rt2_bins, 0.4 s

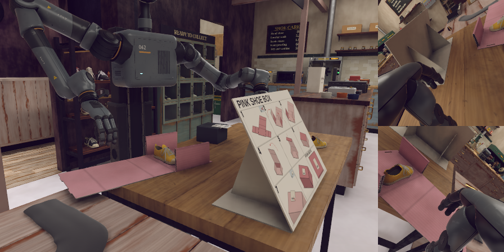R 299 -335 893, 4 -1 -100, 100 7 4, 70, tips 16 3 124, 28 90 125, 6 90 124, -16 90 121. L 531 243 920, 8 -9 -99, -66 74 -12, 76, tips 17 0 124, 28 -92 125, 6 -93 125, -17 -93 121. Base. Camera 1129 -695 1119, -72 66 -20, 67 74 1

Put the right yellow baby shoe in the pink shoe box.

0 128 128 128 128 128 128 69 128 128 128 128 128 128 128 128 128 128 128 128 172 188 124 127 127 177 53 128 128 128 128 128 128 128 128 128 128 128 128 128 128 128
